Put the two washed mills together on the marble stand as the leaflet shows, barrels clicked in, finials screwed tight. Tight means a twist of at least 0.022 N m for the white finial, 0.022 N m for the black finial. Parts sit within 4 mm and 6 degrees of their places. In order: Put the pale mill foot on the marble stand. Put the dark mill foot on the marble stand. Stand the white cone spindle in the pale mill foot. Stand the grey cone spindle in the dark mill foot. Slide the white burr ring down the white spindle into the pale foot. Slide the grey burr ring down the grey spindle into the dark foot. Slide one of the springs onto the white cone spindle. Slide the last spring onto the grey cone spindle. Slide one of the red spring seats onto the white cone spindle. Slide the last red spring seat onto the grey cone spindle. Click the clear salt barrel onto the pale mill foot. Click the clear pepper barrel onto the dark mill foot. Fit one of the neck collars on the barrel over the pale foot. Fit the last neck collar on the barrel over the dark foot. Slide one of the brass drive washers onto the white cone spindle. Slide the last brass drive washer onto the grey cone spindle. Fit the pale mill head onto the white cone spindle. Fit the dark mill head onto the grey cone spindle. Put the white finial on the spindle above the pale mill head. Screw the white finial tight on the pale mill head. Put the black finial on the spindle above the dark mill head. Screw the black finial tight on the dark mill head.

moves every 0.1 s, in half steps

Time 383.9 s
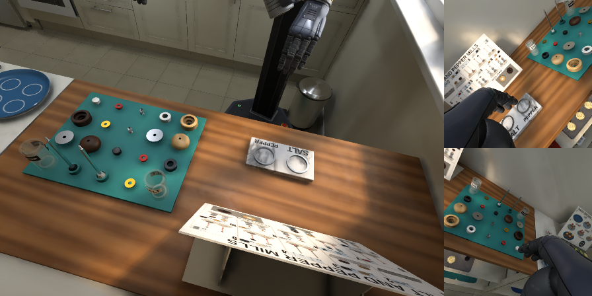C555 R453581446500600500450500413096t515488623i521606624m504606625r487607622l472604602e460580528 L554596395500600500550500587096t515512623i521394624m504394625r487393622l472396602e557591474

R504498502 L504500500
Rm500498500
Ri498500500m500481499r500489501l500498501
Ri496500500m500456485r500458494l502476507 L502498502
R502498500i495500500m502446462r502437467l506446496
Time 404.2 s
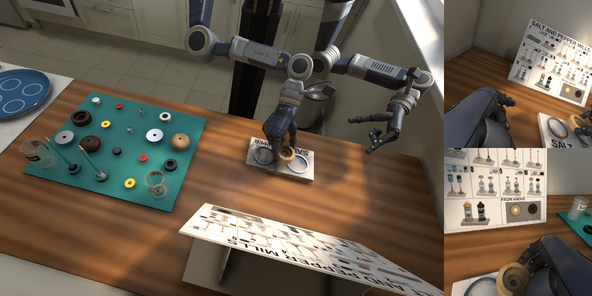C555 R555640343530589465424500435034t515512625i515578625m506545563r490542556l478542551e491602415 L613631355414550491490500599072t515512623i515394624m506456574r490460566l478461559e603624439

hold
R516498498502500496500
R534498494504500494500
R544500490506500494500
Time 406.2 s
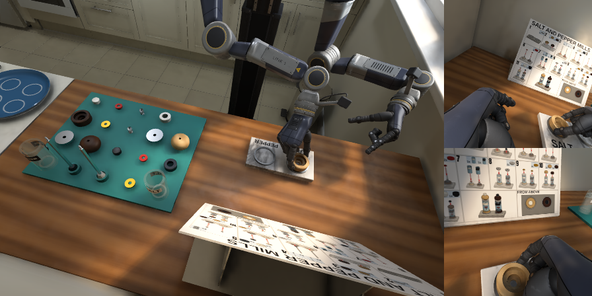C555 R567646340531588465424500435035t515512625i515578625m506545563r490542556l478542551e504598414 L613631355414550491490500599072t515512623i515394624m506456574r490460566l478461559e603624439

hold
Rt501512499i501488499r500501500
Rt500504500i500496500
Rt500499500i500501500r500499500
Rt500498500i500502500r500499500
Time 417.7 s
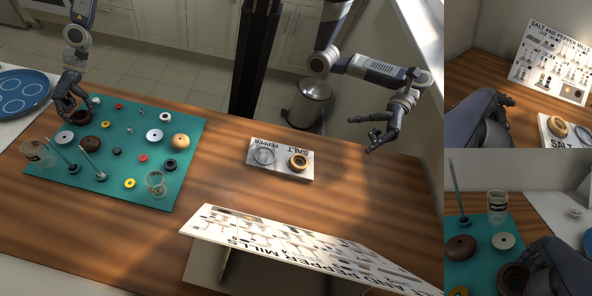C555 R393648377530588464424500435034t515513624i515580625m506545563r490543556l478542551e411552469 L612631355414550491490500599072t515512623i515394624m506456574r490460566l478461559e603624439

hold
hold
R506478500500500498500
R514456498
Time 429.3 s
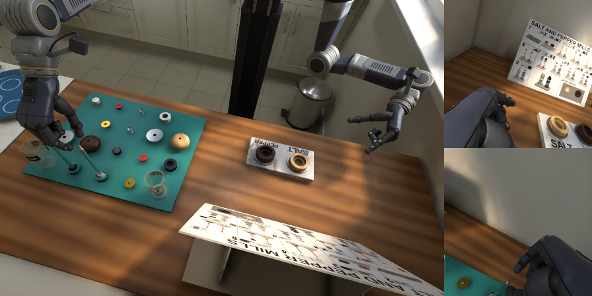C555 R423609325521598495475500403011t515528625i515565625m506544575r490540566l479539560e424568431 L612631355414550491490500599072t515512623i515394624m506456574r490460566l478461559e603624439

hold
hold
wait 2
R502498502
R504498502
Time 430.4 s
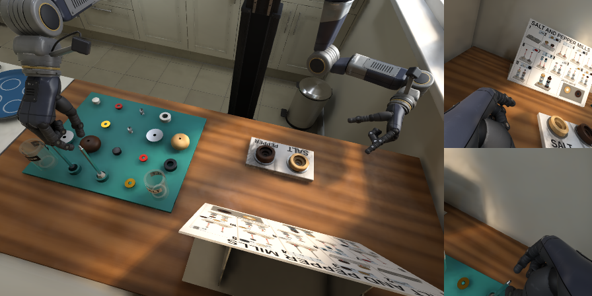C555 R424608325520598494475500403011t515528625i515565625m506544575r490540566l479539560e424567432 L612631355414550491490500599072t515512623i515394624m506456574r490460566l478461559e603624439

R558476512
R586494517t500496500i500505500
R602512519502498498500t500487500i500513500e500508506
R604520519502494496500t500480500i500520500e504512500
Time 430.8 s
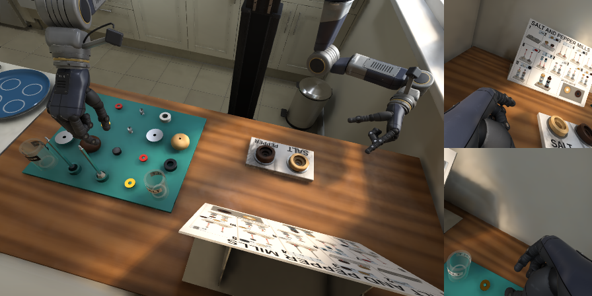C555 R441606328521598494475500403019t515523625i515571625m506544575r490540566l479539560e423568434 L613631355414550491490500599072t515512623i515394624m506456574r490460566l478461559e603624439

R604526519500484494500t500481500i500519500e508520496
R604526519502474492500
R602524519502470490500
R604526519502470488500
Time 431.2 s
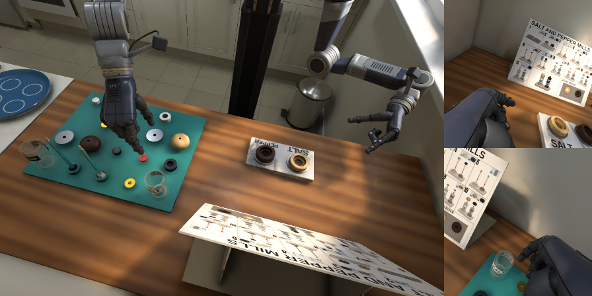C555 R464612332526597500492502400046t515505625i515589625m506544575r490540566l479539560e425573432 L613631355414550491490500599072t515512623i515394624m506456574r490460566l478461559e603624439

R604526517500470488500t500499500e522526482
R604524517500470488500e522522480
R602524519502472488500e526522476
R604526519502472488500e532526474
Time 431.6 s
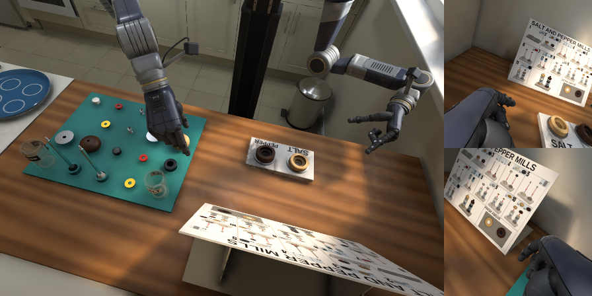C555 R487618336534594507514503401048t515504625i515590625m506544575r490540566l479539560e430578428 L613631355414550491490500599072t515512623i515394624m506456574r490460566l478461559e603624439

R602526517500470490500e536524472
R602526517500470490500e540524470
R604526519502472490500e544522468
R604526519502472488500e546522468
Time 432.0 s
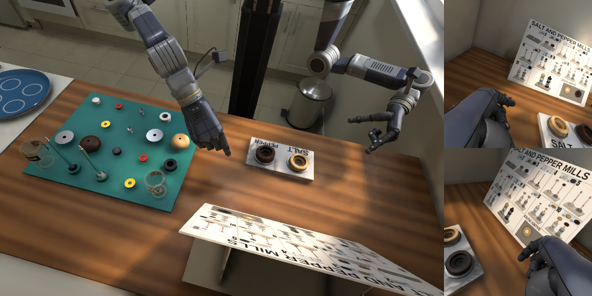C555 R510624340538591517536502407048t515504625i515590625m506544575r490540566l479539560e439583422 L613631355414550491490500599072t515512623i515394624m506456574r490460566l478461559e603624439

R604526517500474488500e550520468
R602526517500478490500
R596530519500486496500
R588536517
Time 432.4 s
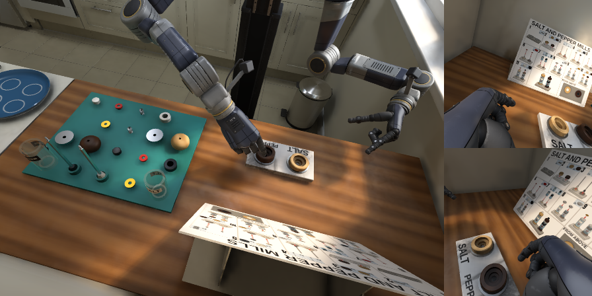C555 R530629343541588524550500413048t515504625i515590625m506544575r490540566l479539560e450588416 L613631355414550491490500599072t515512623i515394624m506456574r490460566l478461559e603624439

R564542514
R536540510
R514524506
hold
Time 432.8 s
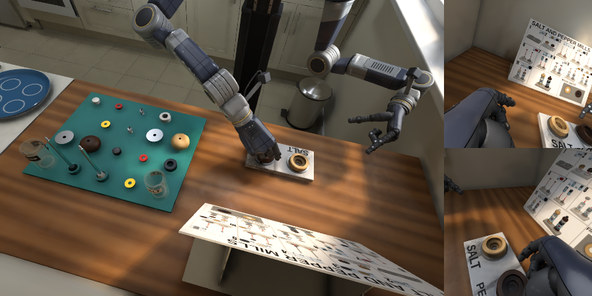C555 R542638345540588524551500414048t515504625i515590625m506544575r490540566l479539560e456591414 L613631355414550491490500599072t515512623i515394624m506456574r490460566l478461559e603624439

R498500502
hold
R500500502
R498512504e500502500
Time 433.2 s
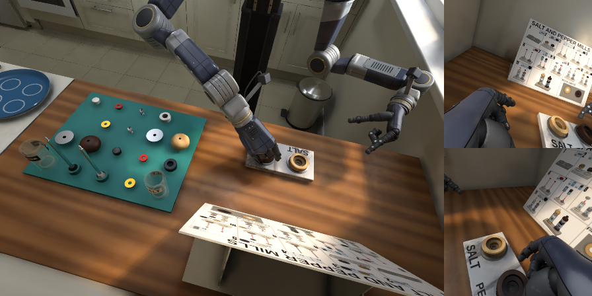C555 R542639345540588524550500414048t515504625i515590625m506544575r490540566l479539560e456591414 L613631355414550491490500599072t515512623i515394624m506456574r490460566l478461559e603624439

R496528504e504508502
R496532504e508512504
R498528502e510512504
R498516502e506506502
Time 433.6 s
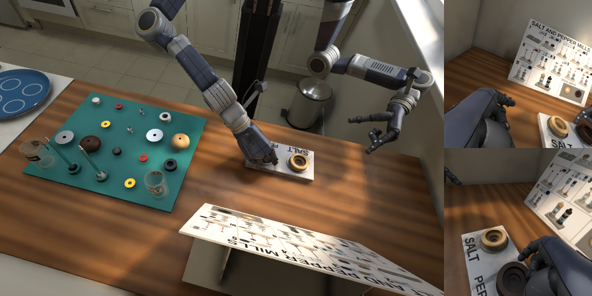C555 R542645346540588524551500414048t515504625i515590625m506544575r490540566l479539560e457593415 L613631355414550491490500599072t515512623i515394624m506456574r490460566l478461559e603624439

hold
hold
Rt500503500i500495500
Rt500510500i500488500
Rt500510500
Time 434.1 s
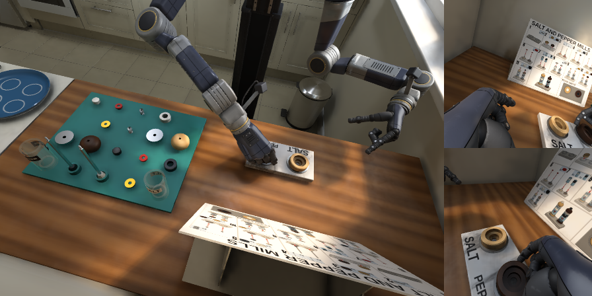C555 R542645346540588524550500414041t515507625i515584625m506544575r490540566l479539560e457593415 L613631355414550491490500599072t515512623i515394624m506456574r490460566l478461559e603624439

Rt500509500i500495500
Rt500499500m500500499l500500499
Rt500501500i500496500m500500497r500500498l500500498
Ri500494500r500500497l501500497
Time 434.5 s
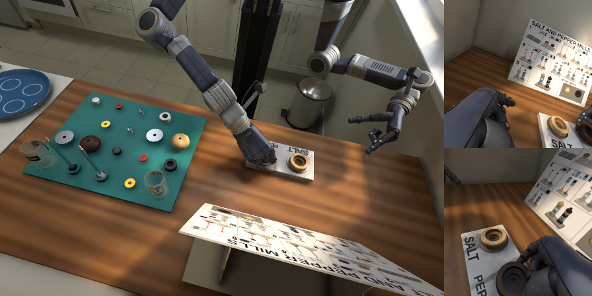C555 R542645346540588524550500414037t515510625i515580625m506544573r490540565l478539559e457593415 L613631355414550491490500599072t515512623i515394624m506456574r490460566l478461559e603624439

Rt500504500i500496500m500500497r500500497
R498498504i500496500m500500497r500500497l501501498
R498498506t501505500m500500497r500501498l500501498
hold
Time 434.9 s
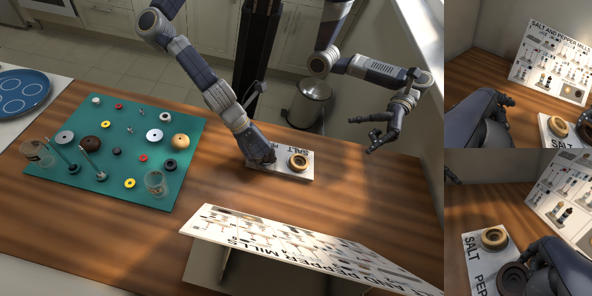C555 R542645346540588524550500414036t515510625i515580626m506544569r490541562l479540556e457594416 L613631355414550491490500599072t515512623i515394624m506456574r490460566l478461559e603624439

R498502504
hold
R498504504
Rt500502500i501496500r500500499
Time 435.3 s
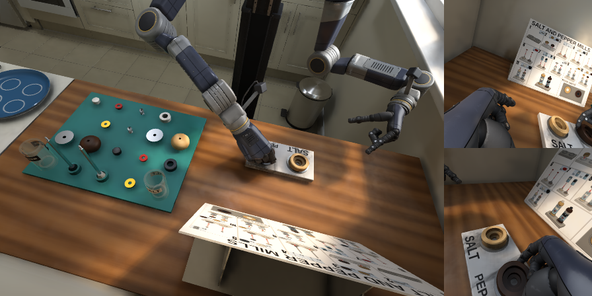C555 R542646346540588524550500414036t516511625i515581626m506544568r490541561l479540555e457594416 L613631355414550491490500599072t515512623i515394624m506456574r490460566l478461559e603624439

Rt500501500i500498500r500500499
R498500502t500499500i500501500r500500501
Rt500497500i500502500r500500501
Rt500496500i500503500
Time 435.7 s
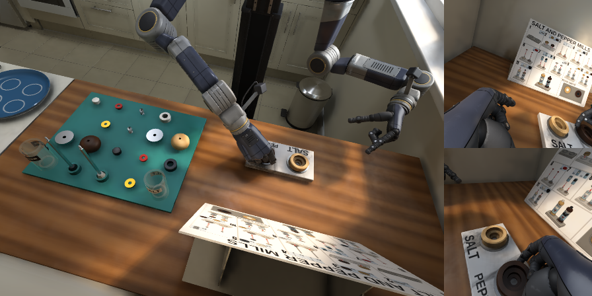C555 R542646346540588524550500414038t516509625i515582626m506544568r491541562l479540555e457594416 L613631355414550491490500599072t515512623i515394624m506456574r490460566l478461559e603624439

Rt500495500i500504500
Rt500495500i500509500m500500503r500500502l500500502
Rm500500504l500499502
Ri500503500m500500504l500499503
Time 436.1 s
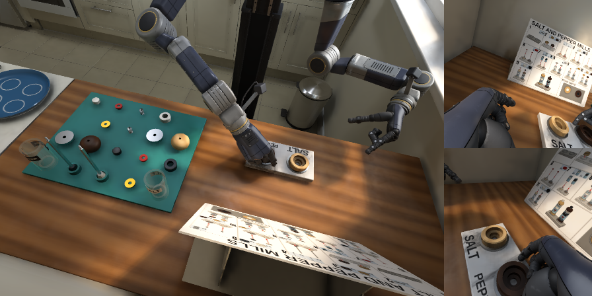C555 R542646346540588524550500414048t516504625i515591626m506544572r491541563l479539557e457594416 L613631355414550491490500599072t515512623i515394624m506456574r490460566l478461559e603624439

Rm500500503r499500502l500500502
Rl500500502
Rr500500502
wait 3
R498498504
hold
hold
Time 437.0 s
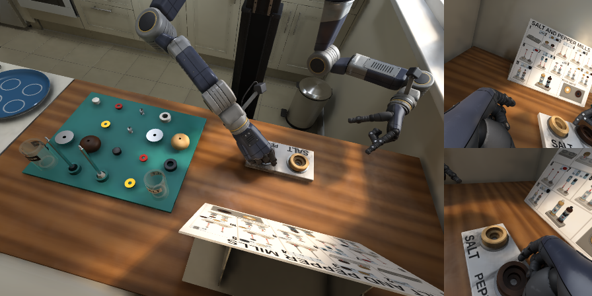C555 R542646346540588524550500414048t515504625i515590626m506544574r490541566l478539560e457594416 L613631355414550491490500599072t515512623i515394624m506456574r490460566l478461559e603624439

hold
R490480502
R480462500
R456452494
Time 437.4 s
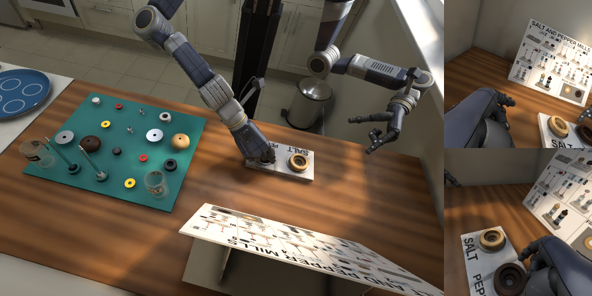C555 R539641346540588524550500414048t515504625i515590626m506544574r490541566l478539560e455593416 L613631355414550491490500599072t515512623i515394624m506456574r490460566l478461559e603624439

R434452492t499502500i500498500
R416456489t499510500i500490500e460482512
R408462487e460480514
R404466485500510502500t500509499i500491499e458482520
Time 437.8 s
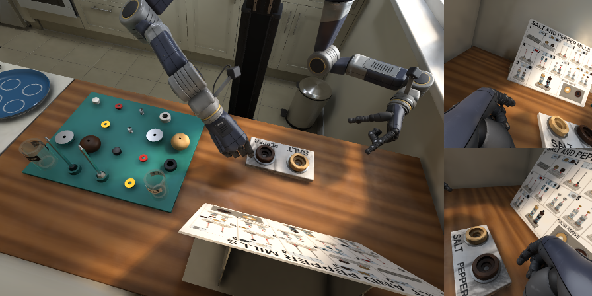C555 R520632342541589523549500413035t515512625i515581626m506544574r490541566l478539560e447589419 L613631355414550491490500599072t515512623i515394624m506456574r490460566l478461559e603624439

R404468487500522508500t500509499i500489499e456482526
R404470489500526510500t500509500i500488500e456478526
R404470489498526510500t500509500i500489500e458476526
R404468487498526510500t500509500i500495500
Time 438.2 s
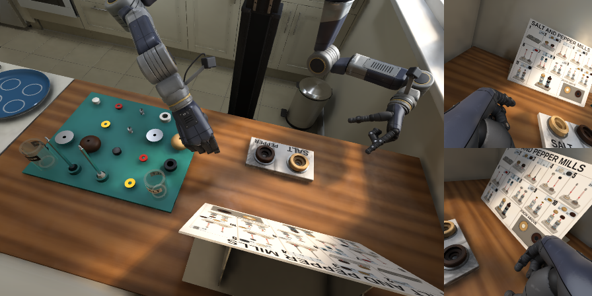C555 R499626339538591514532502405017t515523624i515568625m506544574r490541566l478539560e437585425 L613631355414550491490500599072t515512623i515394624m506456574r490460566l478461559e603624439

R406470487500528510500t500503500i500496500
R406470487500528510500t500503500i500498500
R406470487498526510500i501496499e472472518
R404468485498526510500t501504499i501495499m500500497r500500498l501500498e474468516
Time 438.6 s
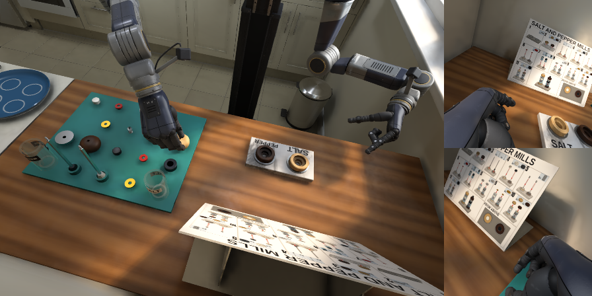C555 R478619335533594506511502401011t515527624i516564625m506544574r490541566l478539559e430580430 L613631355414550491490500599072t515512623i515394624m506456574r490460566l478461559e603624439

R406468487498526510500t501502500i500498500m499500500r500499500l501500500e476470516
R406468487498526510500t501503500i500498500m500500499r500500499l500500499
R406470487500528510500t500499501i499503501m500500502r500500501l500500501
R406468487500528510500
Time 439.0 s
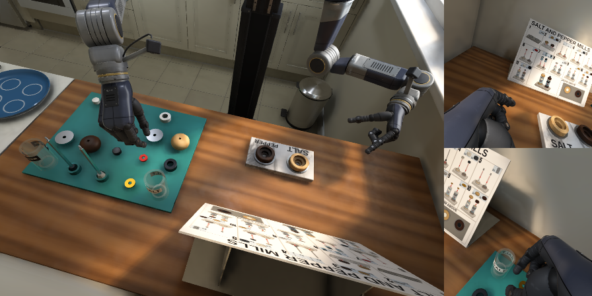C555 R460614332528596500493502400008t515530624i516563625m506543573r490540565l479539559e425574433 L613631355414550491490500599072t515512623i515394624m506456574r490460566l478461559e603624439

R406470487498526510500e488472504
R406470485498522510500e490468500
R406470485498518508500e494472496
R408476485e500482490
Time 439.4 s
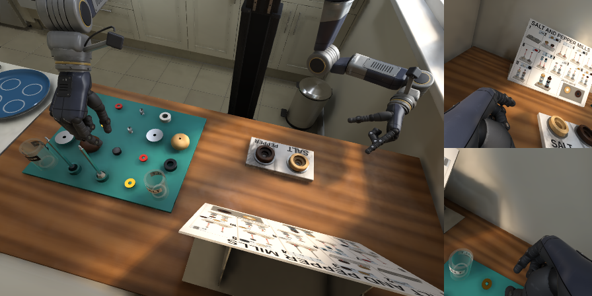C555 R436607328521598494475500403011t515528625i515565626m506543574r490540566l479539560e423568434 L613631355414550491490500599072t515512623i515394624m506456574r490460566l478461559e603624439

R414486487e504488486
R436506492
R460520496
R482516498
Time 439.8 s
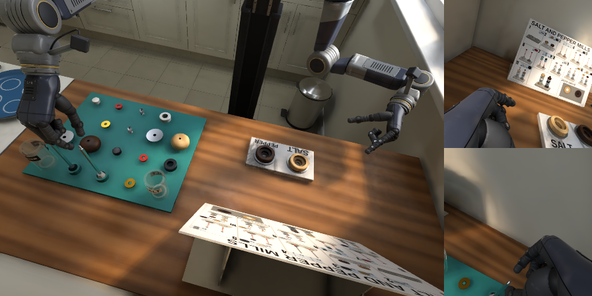C555 R424608325521598495475500403011t515528625i515565626m506543574r490540566l479539560e424567432 L612631355414550491490500599072t515512623i515394624m506456574r490460566l478461559e603624439

R494504502500502502500
hold
hold
R502498502
hold
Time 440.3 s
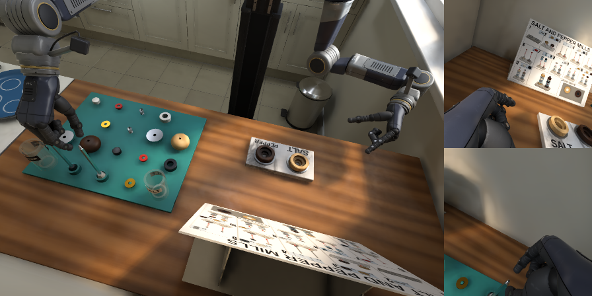C555 R423609325520598494474500403011t515528625i515565626m506543574r490540566l479539560e424567432 L613631355414550491490500599072t515512623i515394624m506456574r490460566l478461559e603624439

R504498500
hold
hold
hold
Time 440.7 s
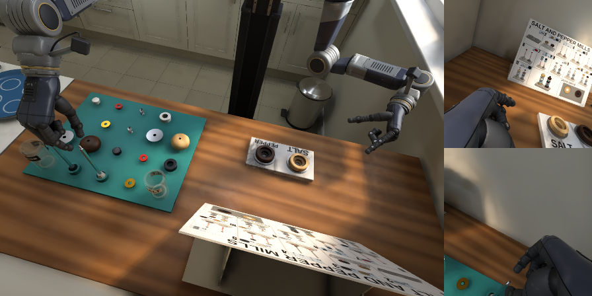C555 R424609325520598495475500403011t515528625i515565626m506543574r490540566l479539560e424567431 L613631355414550491490500599072t515512623i515394624m506456574r490460566l478461559e603624439

R504516502
R506534502
R504546502
R502550502
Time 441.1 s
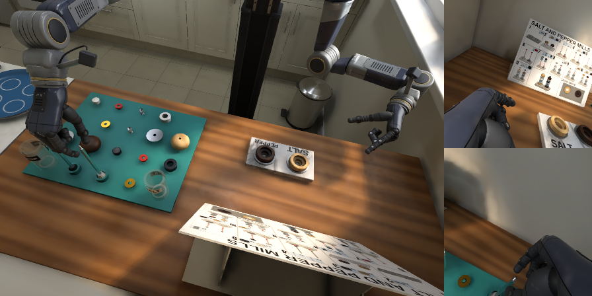C555 R424617325520598495475500403011t515528625i515565626m506543574r490540566l479539560e425571431 L613631355414550491490500599072t515512623i515394624m506456574r490460566l478461559e603624439

R502554502
R500552502e510520496
R502544502e508514496
R500532502
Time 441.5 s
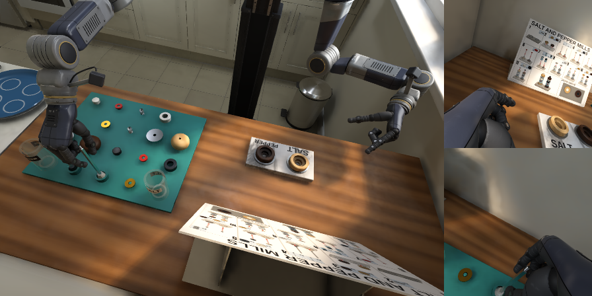C555 R424627325520598495475500403011t515528625i515565626m506543574r490540566l479539560e427575431 L613631355414550491490500599072t515512623i515394624m506456574r490460566l478461559e603624439

R502518502
hold
hold
Rt500506500i501494500
Rt500507500
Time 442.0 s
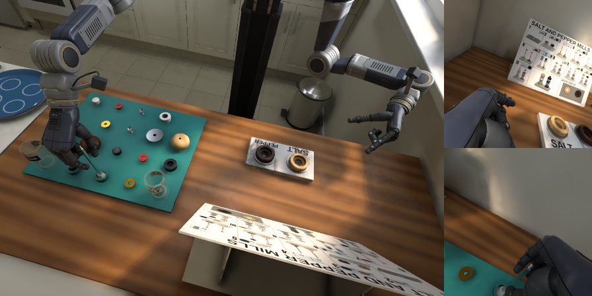C555 R424629325520598495475500403009t515529625i515564626m506543574r490540566l479539560e428577431 L613631355414550491490500599072t515512623i515394624m506456574r490460566l478461559e603624439

Rt500507499i501493499
Rt500506499i500493499
Rt500505500i500495500
Ri500496500
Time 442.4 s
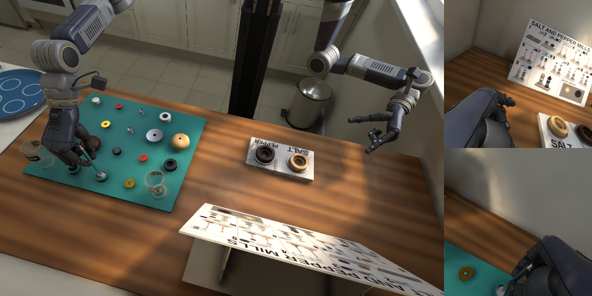C555 R424629325520598495474500403000t515537624i516556626m506543574r490540566l479539560e427577431 L613631355414550491490500599072t515512623i515394624m506456574r490460566l478461559e603624439

Rt500501499i500498499
Rt500505497i501494497m500500499r500500499l500500499
Rt501510496i502491496m500500497r500500497l500500497
Rt501511496i502490496l501500497
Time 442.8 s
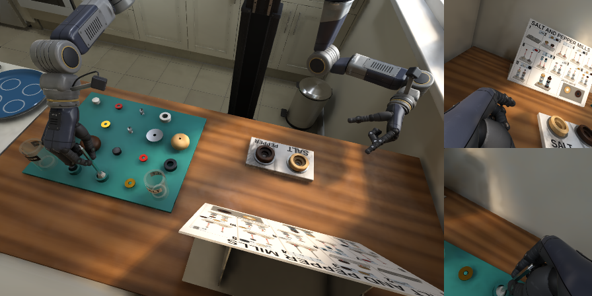C555 R424629325520598495475500403000t515538624i516554625m506544573r490540565l479539558e427577431 L612631355414550491490500599072t515512623i515394624m506456574r490460566l478461559e603624439

Rt501510497m500500497r500500497
Ri501491497m500500497r500500497l501501498
Rm500500497l500500498
Rm500500497r500500497l500500498
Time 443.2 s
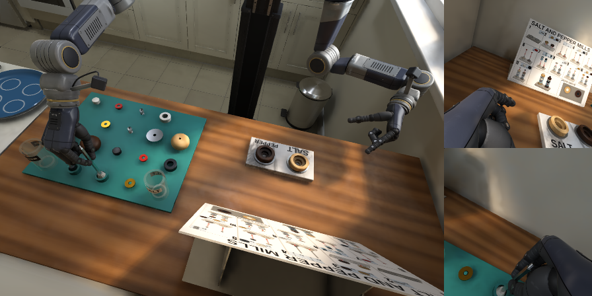C555 R424629325520598495474500403000t515538624i516555625m506544569r491540561l479540555e427577431 L613631355414550491490500599072t515512623i515394624m506456574r490460566l478461559e603624439

R500498502m500500497l500500498
R500496502m500500497r500501497l500501498
R504480502
R512462504m500500497l500501498
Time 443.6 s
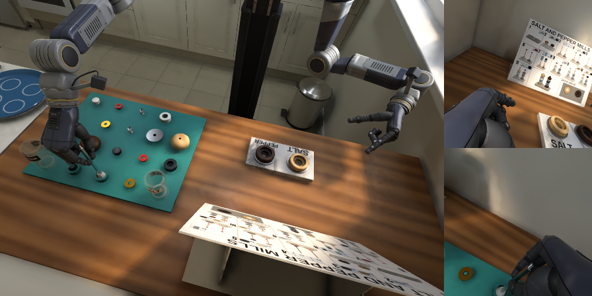C555 R425628325520598495475500403000t515538624i516554625m506544566r491541558l479540553e427576431 L612631355414550491490500599072t515512623i515394624m506456574r490460566l478461559e603624439

R530450506t502510497r499501499
R554450508
R576462511m500501499r499501499l500501499e492486504
R592476513e496490500
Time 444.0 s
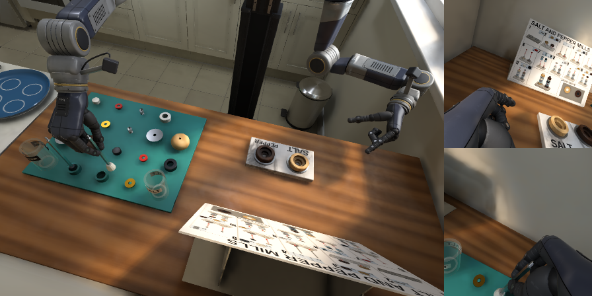C555 R435618326520598494474499403000t515538624i516555625m506544563r490542557l478541551e425573433 L612631355414550491490500599072t515512623i515394624m506456574r490460566l478461559e603624439

R602486513502500498500e504496492
R604492513504500498500e510496482
R604496511506500498500e514494474
R602494511508500496500e518490466
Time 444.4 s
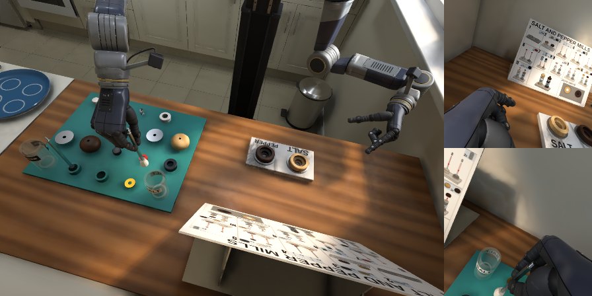C555 R457616329521598497474502403000t515538624i516555625m506545563r490542556l478542551e426572430 L613631355414550491490500599072t515512623i515394624m506456574r490460566l478461559e603624439

R602494513510502496500
R600492513510502498500
R602494511508500498500
R602494511508500496500e536490454
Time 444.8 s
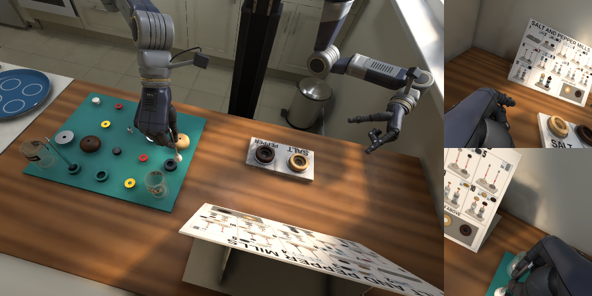C555 R480615331523597503473509404000t515538624i516555625m506545563r490542556l478542551e432570422 L613631355414550491490500599072t515512623i515394624m506456574r490460566l478461559e603624439

R600494513510502496500e540484452
R600494513508502498500
R602494511508502498500
R602494511508502496500
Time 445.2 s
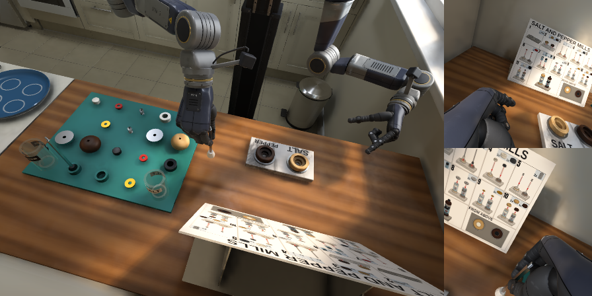C555 R502614334525596509472516405000t515538624i516555625m506545563r490542556l478542551e442568412 L613631355414550491490500599072t515512623i515394624m506456574r490460566l478461559e603624439

R600492511508502496500e560490456
R598494513508500498500e562484458
R600494513508500498500e570488461
R600494513508502496500e576488463
